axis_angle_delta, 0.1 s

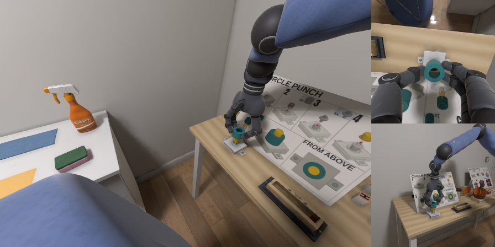R 539 235 912, 1 0 -100, 14 99 0, 35, tips 0 -28 175, 15 28 177, -15 29 177. Base. Camera 110 64 1286, 50 59 -63, 76 -65 0

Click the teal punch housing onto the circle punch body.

position: 0.0 0.0 -1.3; gripper: 2.0; thumb: 0.0 2.9 -1.2; index: 0.0 -2.4 -0.8; middle: 0.0 -2.4 -0.8
base: 0.0 0.0 0.0
